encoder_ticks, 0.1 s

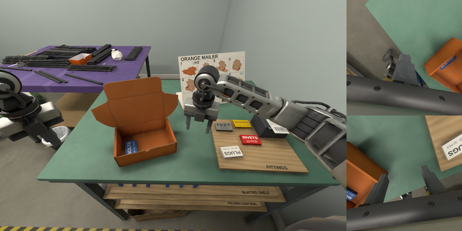R joints 57 44 -57 105 -111 104 -97, 435 -206 135, 0 0 -100, -51 -86 0, 65. L joints 76 54 -73 99 -97 96 -111, 461 271 179, 1 -1 -100, 44 -90 1, 0. Torso joints 465. Base. Head -15 43. Camera 120 -22 524, 71 -19 -68, -26 -97 0
2692,2544,1401,3241,783,3227,939,65,2913,2664,1214,3169,940,3138,783,0,465,0,0,2048,1877,2532

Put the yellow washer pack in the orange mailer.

2670,2597,1425,3215,786,3201,982,65,2913,2662,1214,3170,940,3139,785,2,465,0,0,2048,1877,2532
